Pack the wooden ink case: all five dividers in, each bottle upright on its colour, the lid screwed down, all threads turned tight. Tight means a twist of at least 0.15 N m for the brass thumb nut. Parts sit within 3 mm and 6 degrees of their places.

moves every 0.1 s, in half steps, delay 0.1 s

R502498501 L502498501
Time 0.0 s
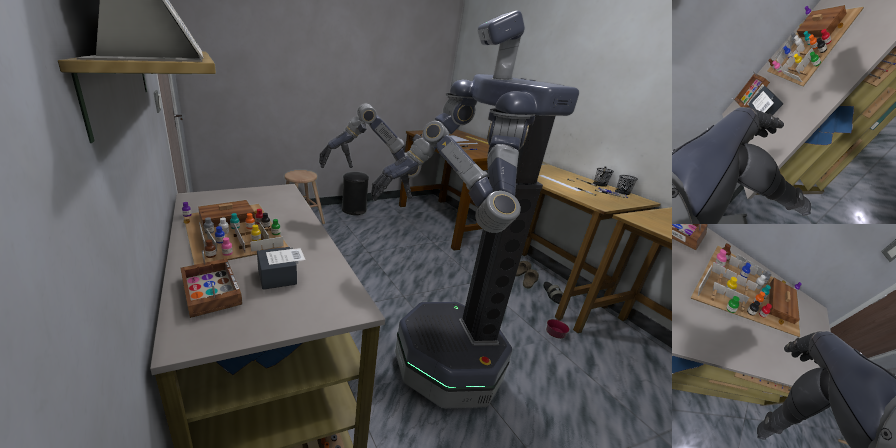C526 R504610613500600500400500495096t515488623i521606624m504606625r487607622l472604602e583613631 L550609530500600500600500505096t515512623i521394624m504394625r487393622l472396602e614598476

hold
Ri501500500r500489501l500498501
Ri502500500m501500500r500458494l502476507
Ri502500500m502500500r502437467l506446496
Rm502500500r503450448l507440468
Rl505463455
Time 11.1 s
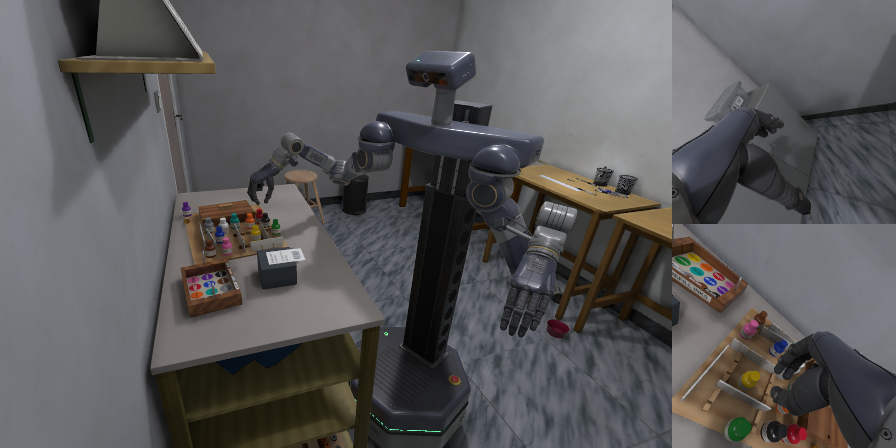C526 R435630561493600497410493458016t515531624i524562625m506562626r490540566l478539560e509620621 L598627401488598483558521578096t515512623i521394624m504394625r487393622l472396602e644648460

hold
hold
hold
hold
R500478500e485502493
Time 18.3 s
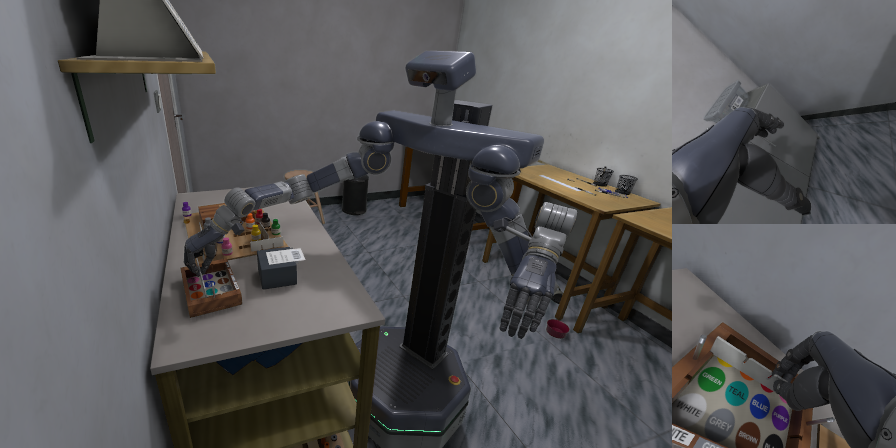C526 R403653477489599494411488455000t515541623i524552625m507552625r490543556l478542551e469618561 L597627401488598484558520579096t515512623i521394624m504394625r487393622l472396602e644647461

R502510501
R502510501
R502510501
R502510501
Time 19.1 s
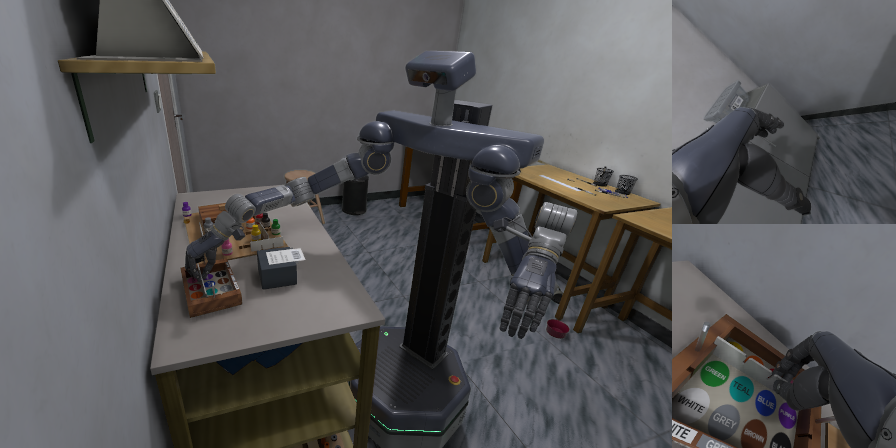C526 R403658477489599494412488455000t515541623i524552625m507552625r490543556l478542551e470621561 L597627401488598484558520579096t515512623i521394624m504394625r487393622l472396602e644647461

hold
hold
Rt504527487i496486494m498486493
R502498501t501508497i499496498m499496498
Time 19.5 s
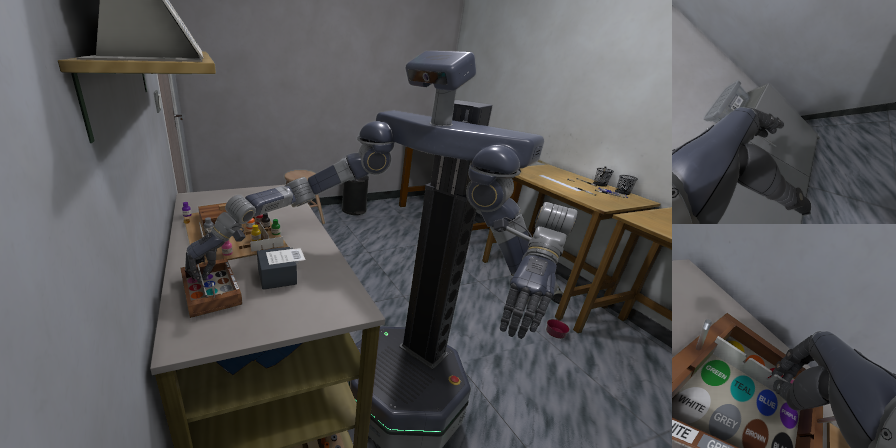C526 R403658477489599494412487455000t515541623i523552625m507552625r490543556l478542551e470621561 L597627401488598484558520579096t515512623i521394624m504394625r487393622l472396602e644647461

Rt500499500i500501500m499501500
R502498501t500498500i501502500m499502500
Rt500497500i500503500m500503500
Rt500496500i500505500m500505500
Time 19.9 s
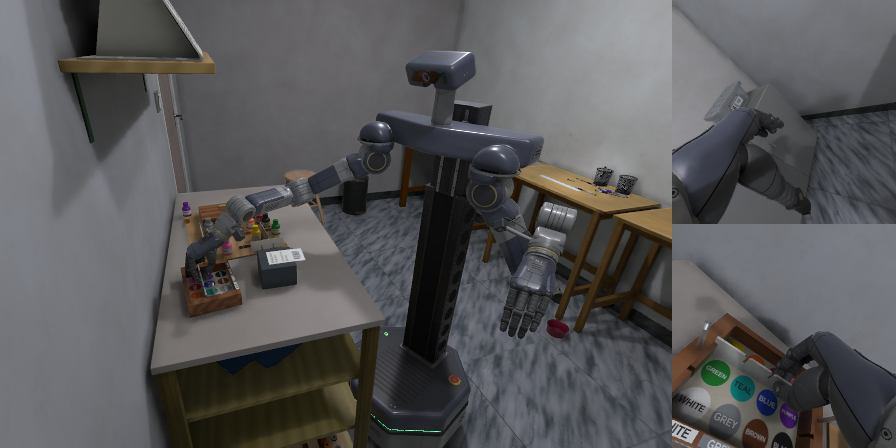C526 R403658477489599494412488455002t516538623i524555625m507555625r490543556l478542551e470621561 L597627401488598484558520579096t515512623i521394624m504394625r487393622l472396602e644648461

Rt500494501i500506500m500506500r500499502l500499501
R502486501t500496501r500498506l500498505
R502466501r500499505l500499504
R496448510r500497504l501499506e486474507
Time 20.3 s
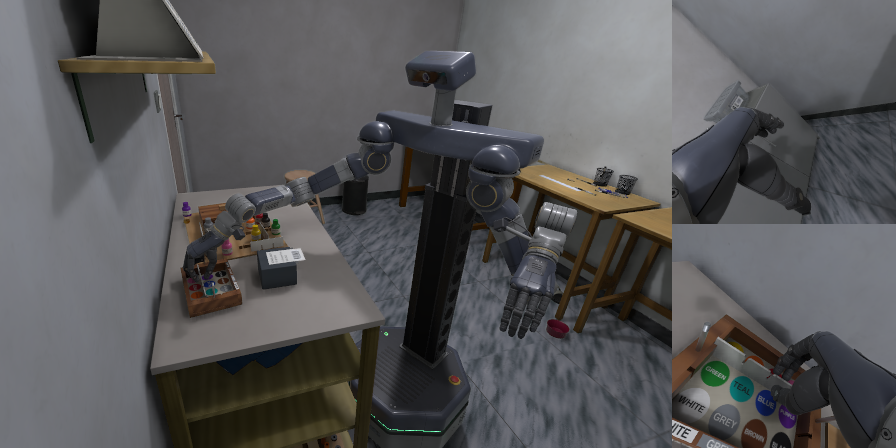C526 R403655477489599494411487455013t515533624i524561625m507560625r490541561l478540554e470619561 L597627401488598484558520579096t515512623i521394624m504394625r487393622l472396602e644647461

R493438526m500501500r500498504e486470517
R486436549500502500500t500499500i500501500m500502500l501499504e491476529
R481440568501502498500l500500502e494478540
R474456588i500501500r500501501l500500501e499484550
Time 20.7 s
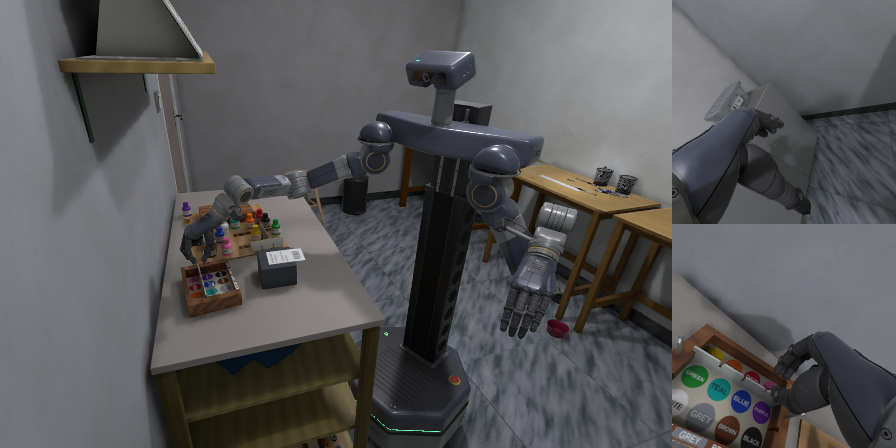C526 R400642486489599494411488456015t515532624i524562625m507562625r490539564l479539559e467614567 L597627401488598484558520579096t515512623i521394624m504394625r487393622l472396602e644648460

R468474604501502498500r500501501e507494556
R464494615500502497500r500501501e514502560
R464506617500502497500e518506558
R464510617501502498500
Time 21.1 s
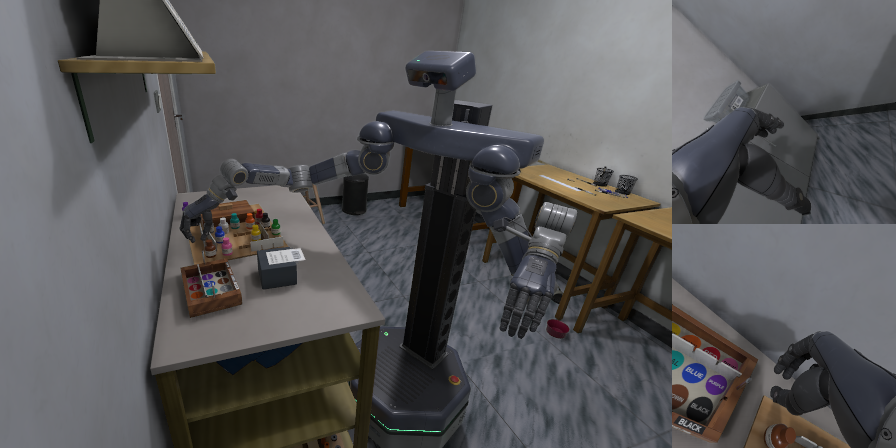C526 R392640510491599495410490457015t515532624i524562625m507563625r490540566l479539559e470614580 L597627401488598484558520579096t515512623i521394624m504394625r487393622l472396602e644647461

R466512616501502498500
R466512613501502498500
R466512613501502498500e514494536
R468510607501502498500
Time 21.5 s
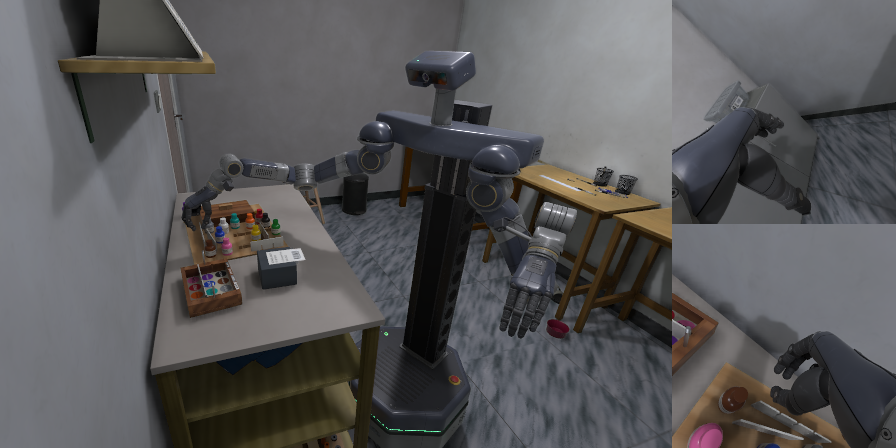C526 R384642535492600495410491458015t515532624i524562625m507563625r490540566l479539559e474615590 L597627401488598484558520579096t515512623i521394624m504394625r487393622l472396602e644647461

R471510597501502498500
R476510583501502498500
R478510571
R487516552
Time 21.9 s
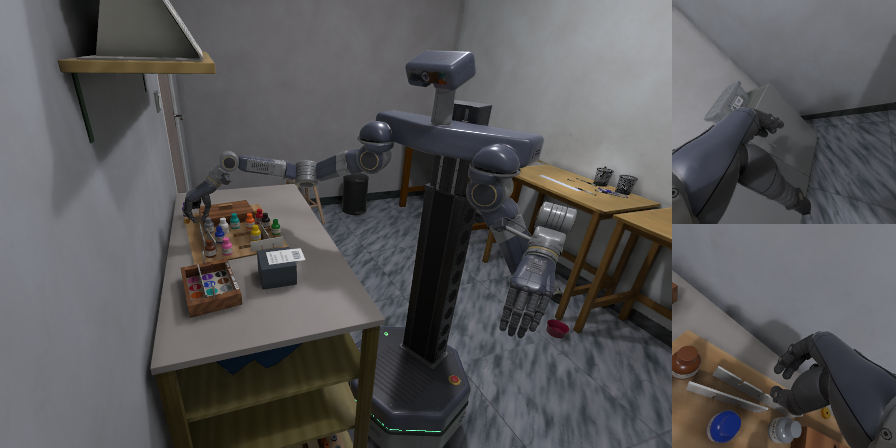C526 R378645554494600496409493459015t515532624i524562625m507563625r490540566l479539559e475613593 L597627401488598484558520579096t515512623i521394624m504394625r487393622l472396602e644647461

R492522530
R498520514
hold
hold
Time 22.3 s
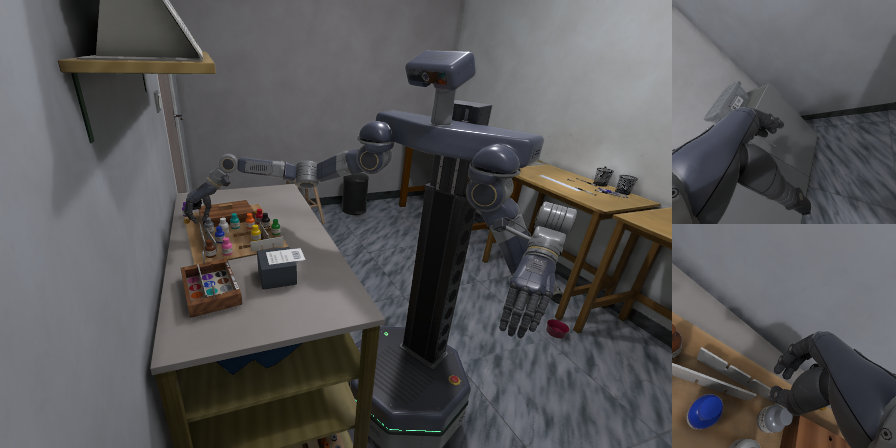C526 R376649558494600496409493459015t515532624i524562625m507563625r490540566l479539559e476614593 L597627401488598484558520579096t515512623i521394624m504394625r487393622l472396602e644647461

hold
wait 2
R501496498
hold
hold
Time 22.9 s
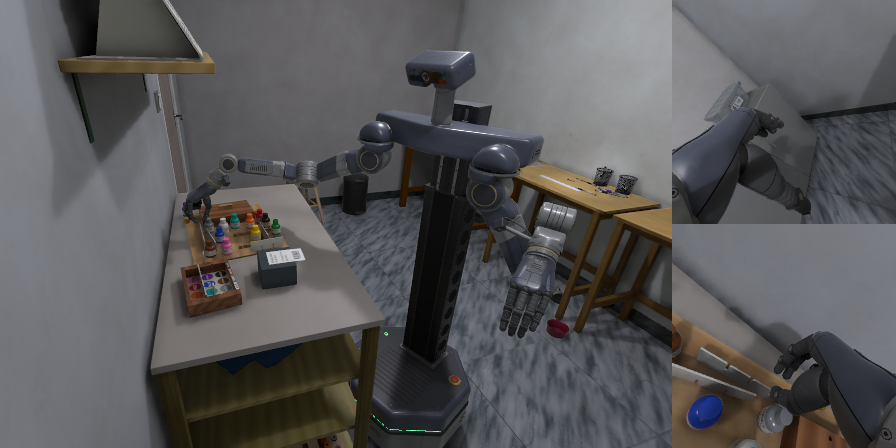C526 R376649558493600496409493459015t515532624i524562625m507563625r490540566l479539559e476614593 L597627401488598484558520579096t515512623i521394624m504394625r487393622l472396602e644647461

R503500500
R504510501503502500500
R504520501
R503526500
R503528500
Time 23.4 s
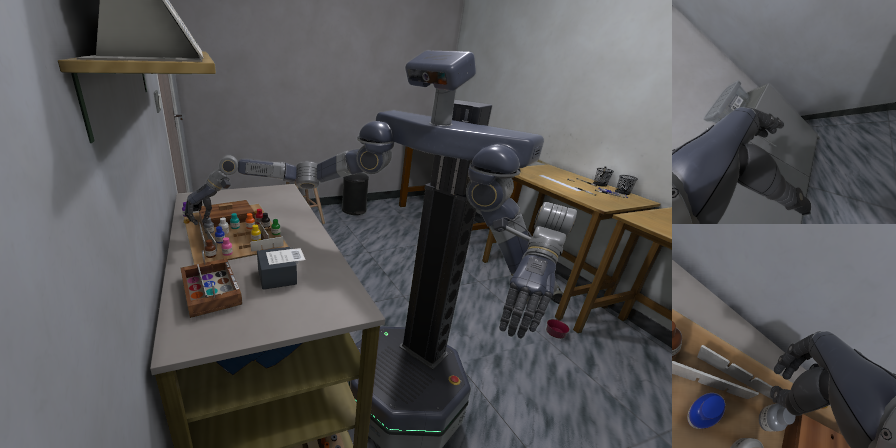C526 R376652558494600498409493460015t515532624i524562625m507563625r490540566l479539559e476616592 L597627401488598484558520579096t515512623i521394624m504394625r487393622l472396602e644647461

R503528500t500506498i499497499m499497499
R502524501t500503500i500496500m500497500e502504501
R502518501t500503500i500496500m500496500
R503512503t499501501i500496500m500496500
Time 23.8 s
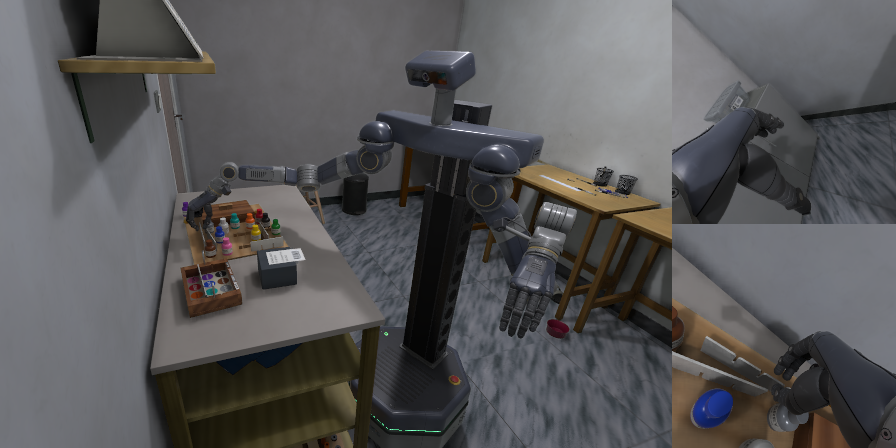C526 R376658558494600498409493460009t515535624i524559625m506560625r490540566l479539559e477618592 L597627401488598484558520579096t515512623i521394624m504394625r487393622l472396602e644648460

R503506500t500503500i500495500m500495500
Rt500504500i500495500m500496500
Rt500504500i500495500m500496500
Rt500504500i500496500m500495500
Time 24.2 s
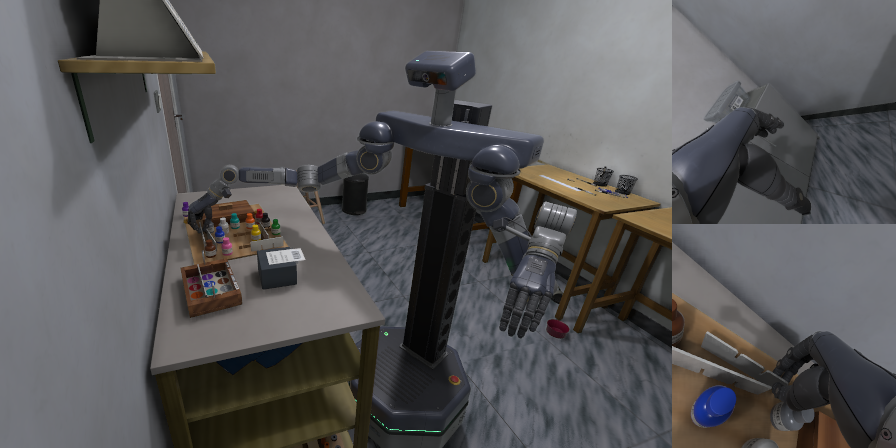C526 R377659558494600498409493460001t515538624i524554626m506555625r490540566l479539559e477618592 L597627401488598484558520579096t515512623i521394624m504394625r487393622l472396602e644648460

Rt501509497i499495498m499496498
Rt503525488i497488494m499490493r500500497l500500498
R503496500t505538478i495482490m498484489l501500497
R503480500t506538477i495481490m498483489r500500497
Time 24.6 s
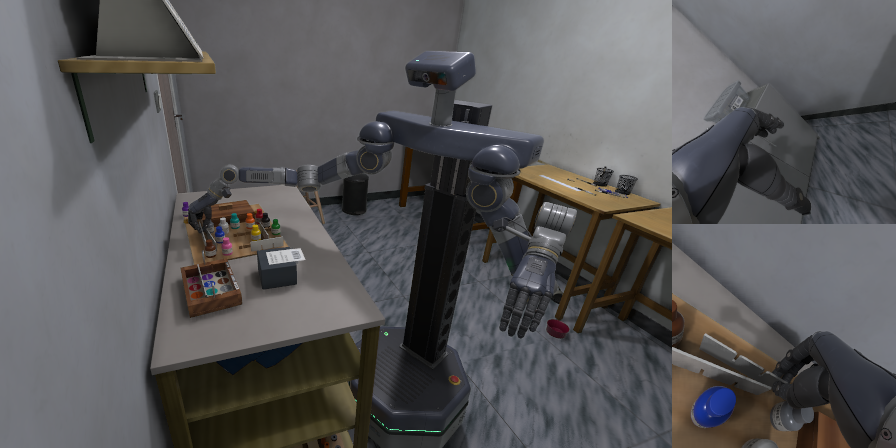C526 R377659558494600498409493460000t515541623i524552625m507553624r490540563l479539558e477618592 L597627401488598484558520579096t515512623i521394624m504394625r487393622l472396602e644648460

R502458501i494480490m498481489r500500497l501501497
R502438501r500500497
R504426495i495479489r500500497l500500498
R516424469r500500497l500500498
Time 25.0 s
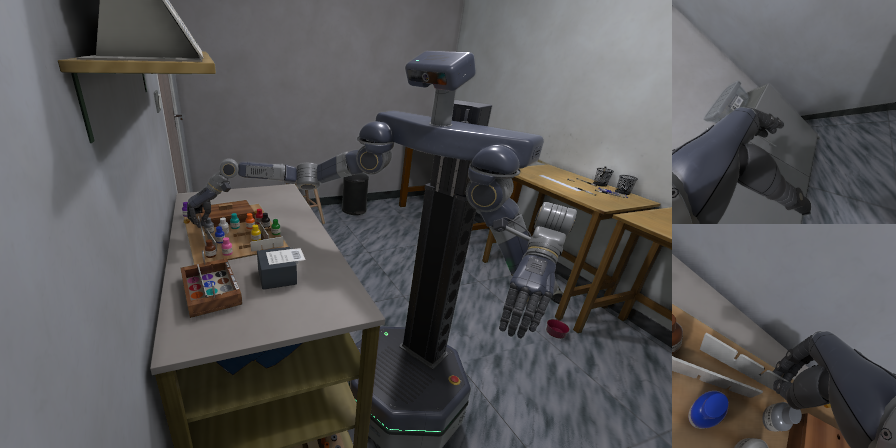C526 R377647557493600498409493460000t515541623i524552625m506553625r490540560l479540555e475614593 L597627401488598484558520579096t515512623i521394624m504394625r487393622l472396602e644648460

R531430440500498500500
R543448410r500501498l500501498e492490493
R552466389e489494485
R557478380e485498474
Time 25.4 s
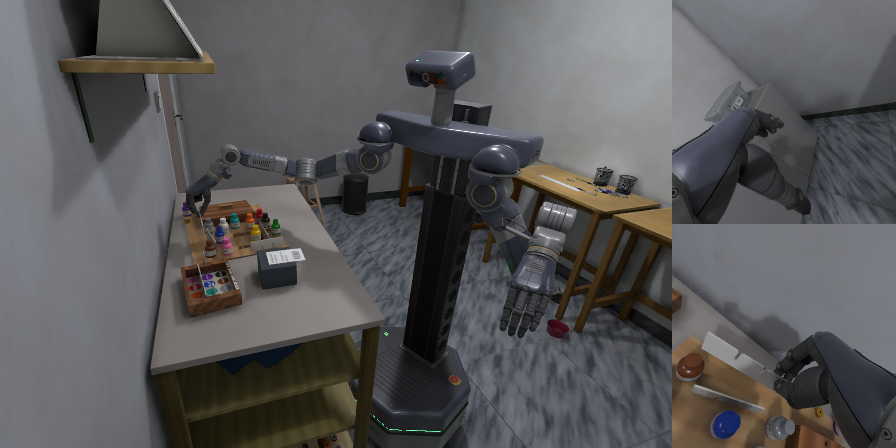C526 R384637543493600498409493459000t515541623i523552625m505553624r490541558l479540553e474611592 L597627401488598484558520579096t515512623i521394624m504394625r487393622l472396602e644648460

R558482378498498499500m499482489r499501499l500501499e482498466
R558488378e480498456
R557494380500498500500e479498450
R557498380500498500500r500502499e477496441
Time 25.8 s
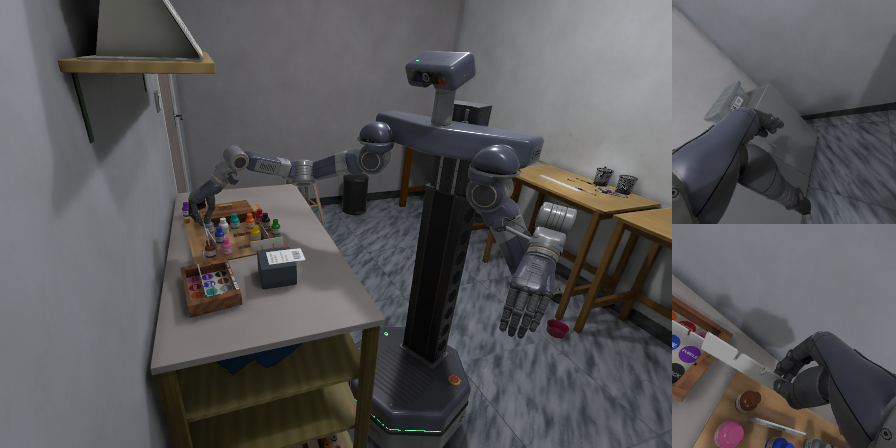C526 R396634516494600497409493458000t515541623i523552625m506553624r490541557l478542552e470611583 L597627401488598484558520579096t515512623i521394624m504394625r487393622l472396602e644647460

R557498380e478494433
R553504387500498500500e483496435
R547514403e487500439
R531538437e499514459
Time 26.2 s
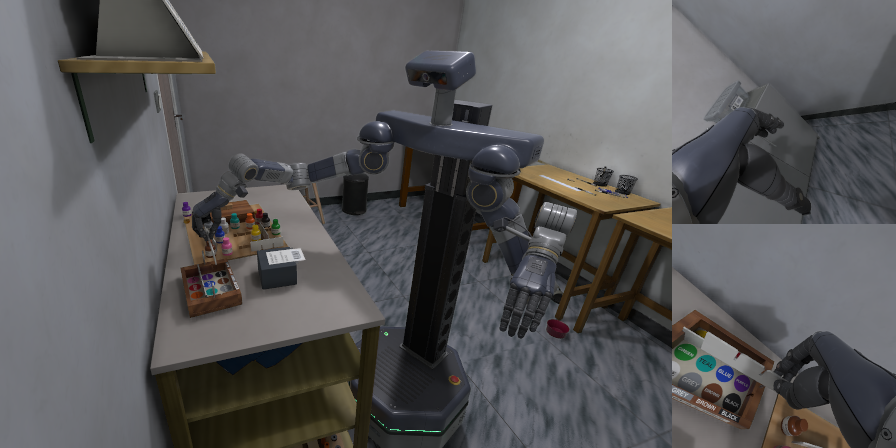C526 R408635491494600498410493457000t515541623i523552625m506553624r490543556l478542551e466610570 L597627401488598484558520579096t515512623i521394624m504394625r487393622l472396602e644648460

R516558469
R506560490
R501546498
R500524503
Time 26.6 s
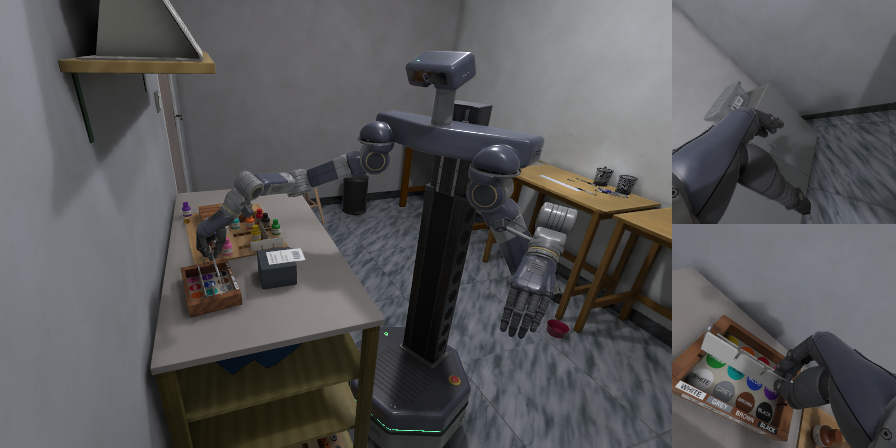C526 R411646484494600498410493457000t515541623i523552625m506553624r490543556l478542551e468616567 L597627401488598484558520579096t515512623i521394624m504394625r487393622l472396602e644647461

hold
hold
R502498501
hold
hold
R500500503
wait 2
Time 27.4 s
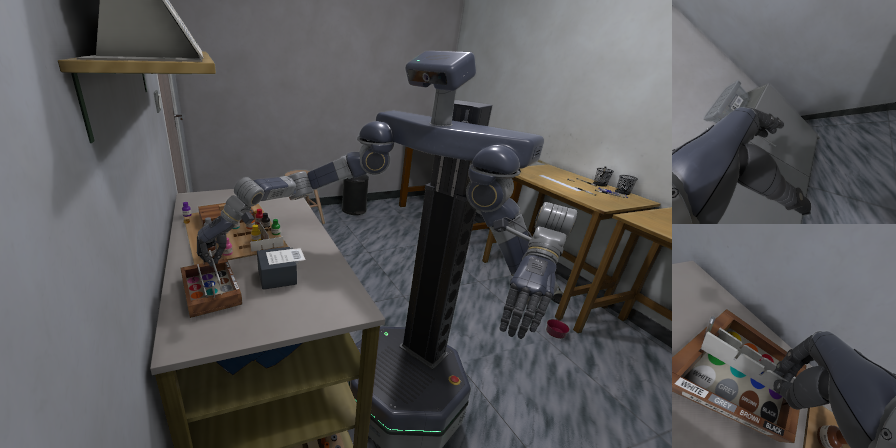C526 R411648484494600498410493457000t515541623i523552625m506553624r490543556l478542551e469617567 L597627401488598484558520579096t515512623i521394624m504394625r487393622l472396602e644648461

hold
R502500501499500504500t505536479
R503504503496498510500
R505508504497498513500
R503508503
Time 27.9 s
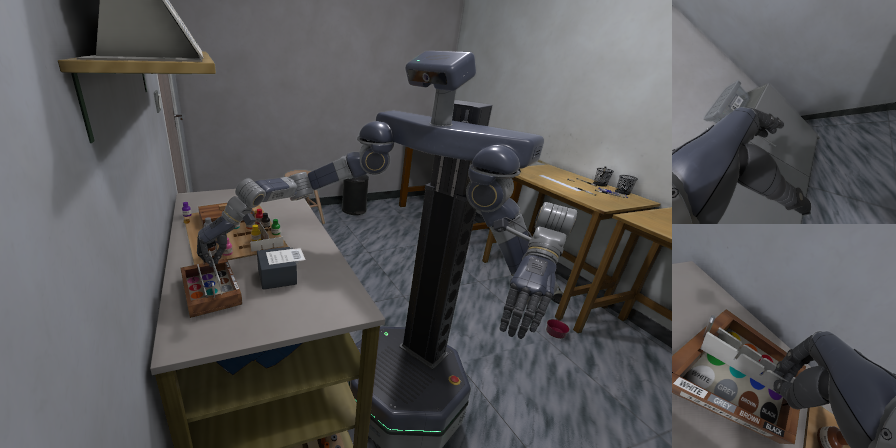C526 R411649484489599496411488457000t515541623i523552625m506553624r490543556l478542551e470619569 L597627401488598484558520579096t515512623i521394624m504394625r487393622l472396602e644648460

R503510500
R503508497
R503506497498500499500
R502506501496500499500
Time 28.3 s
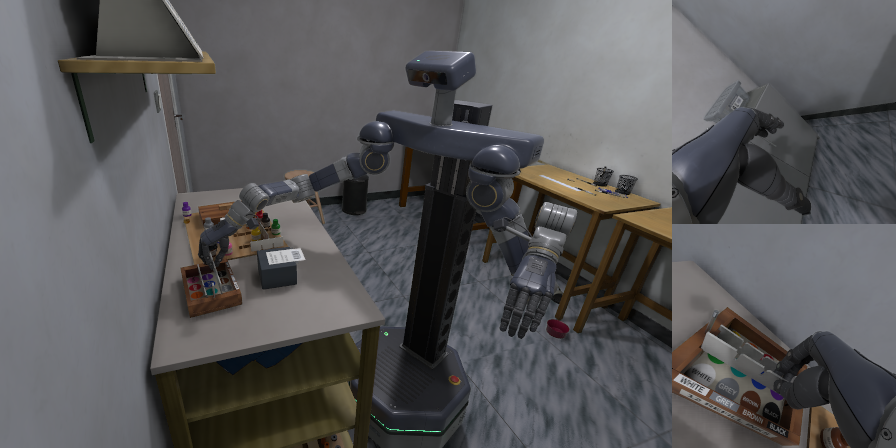C526 R411651484487599496411487456000t515541623i523552625m506553624r490543556l478542551e471621569 L597627401488598484558520579096t515512623i521394624m504394625r487393622l472396602e644647460

R500508503494500498500
R499508504494500498500
R499510504
R502510504e500500503
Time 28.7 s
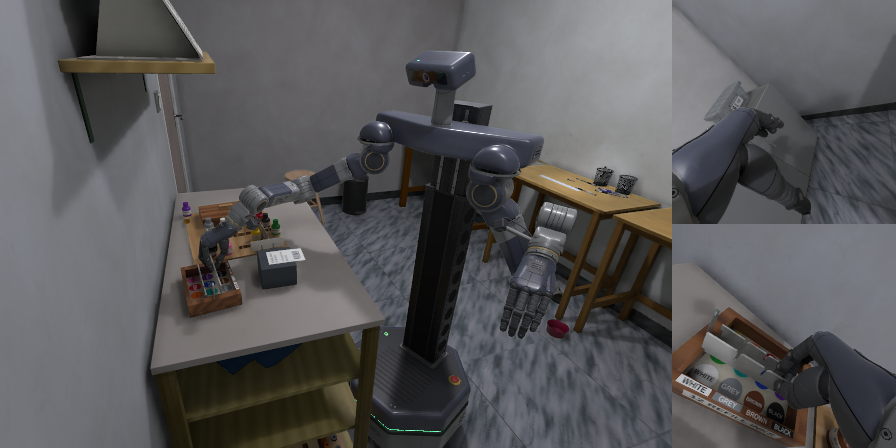C526 R411653484489599492411486457000t515541623i523552625m506553624r490543556l478542551e472622570 L597627401488598484558520579096t515512623i521394624m504394625r487393622l472396602e644647460

R502510501
R502508501
R502510501
R502510501
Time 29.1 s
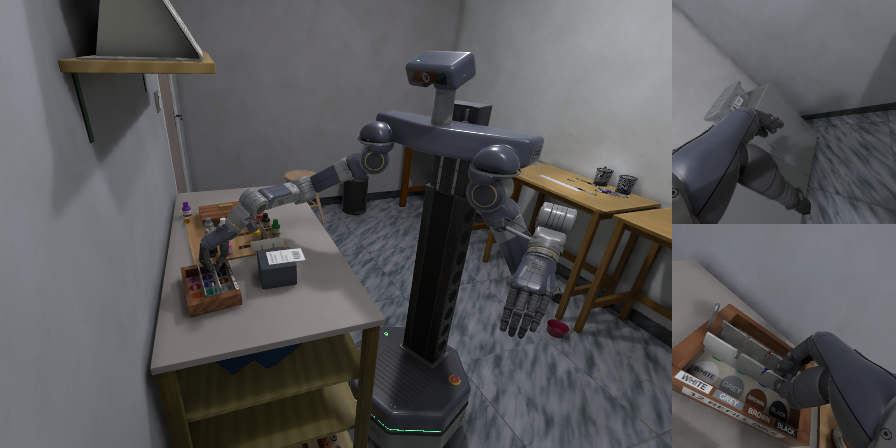C526 R411655484489599492411486457000t515541623i523552625m506553624r490543556l478542551e472623571 L597627401488598484558520579096t515512623i521394624m504394625r487393622l472396602e644648460

R502512501
R502510501
R502508501
R502504501
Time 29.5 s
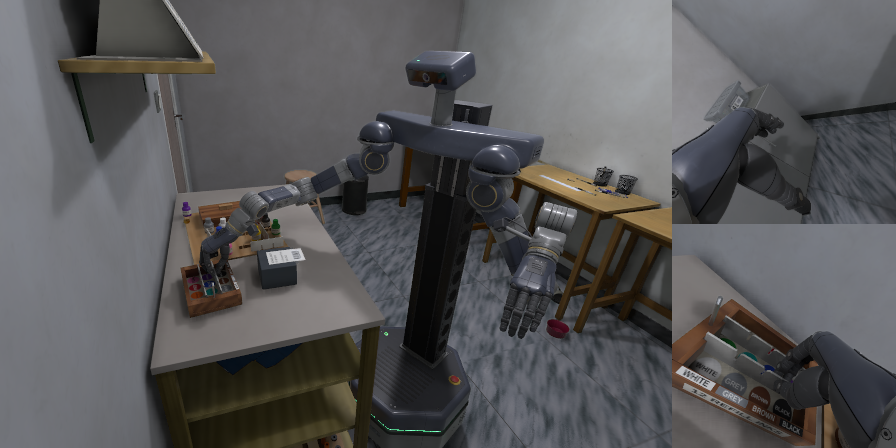C526 R411658484489599492411486457000t515541623i523552625m506553624r490543556l478542551e473624571 L597627401488598484558520579096t515512623i521394624m504394625r487393622l472396602e644647460

hold
hold
R502500501t503526487i497484493m499487493
R502498501t501508497i499495498m500496498
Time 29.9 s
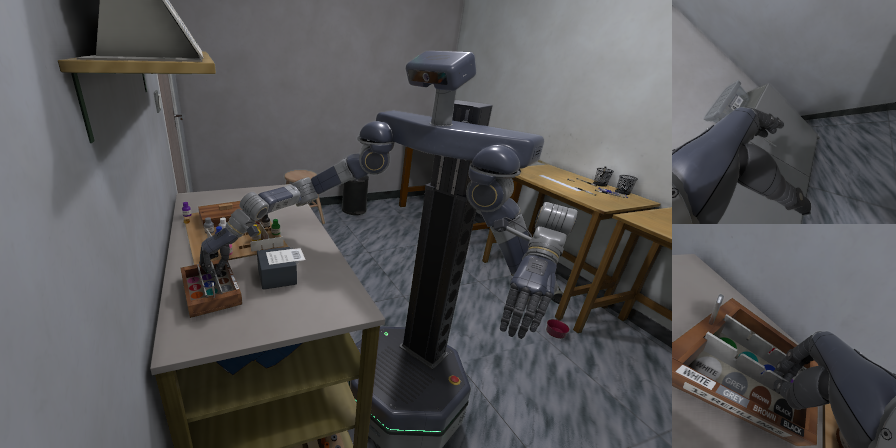C526 R411658484489599492411486457000t515541623i523552625m507553624r490543556l478542551e473624571 L597627401488598484558520579096t515512623i521394624m504394625r487393622l472396602e644647460

Rt499499500i498501500m499501500
Rt498499500i496503500m498502500
Rt499498500i498503500m500503500
Rt500497500i499505500m500504500
